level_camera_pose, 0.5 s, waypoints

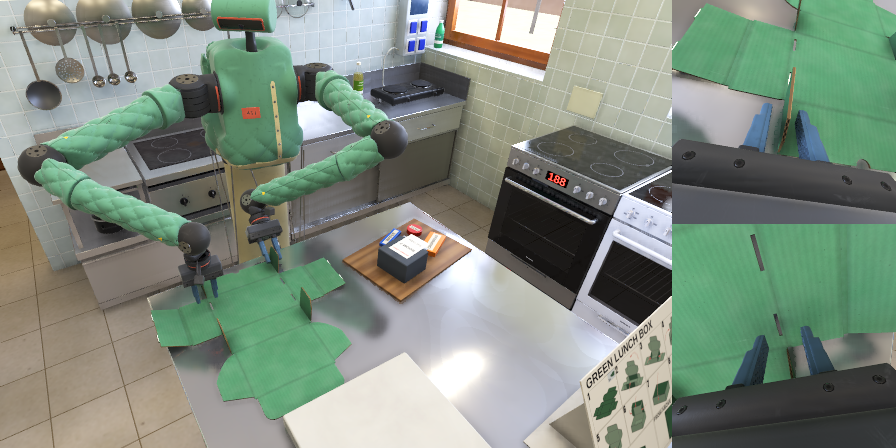R -370 896 926, 1 100 0, -87 1 -48, 40. L -196 902 1111, 37 60 -71, -88 -2 -48, 30. Base. Camera 938, 1 57 82, 100 -1 0
R408724481501600500413501452040 L451726528537560429412498452030 B500500500

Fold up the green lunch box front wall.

L450726528542552425413500451000
